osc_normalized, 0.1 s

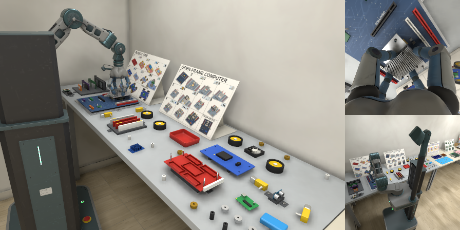R 262 -463 66, 0 0 -100, 18 -98 0, 52, tips 0 -34 157, 48 0 157, 0 37 157, -48 0 157. Base. Camera -1236 -57 558, 82 -43 -39, -45 -89 5

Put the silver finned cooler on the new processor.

[0.001, 0.000, -0.016, 0.000, 0.000, 0.000, 0.54, 0.000, 0.000, 0.000, 0.000, 0.000, 0.000, 0.000, 0.000, 0.000, 0.000, 0.000, 0.000, 0.000, 0.000, 0.000]
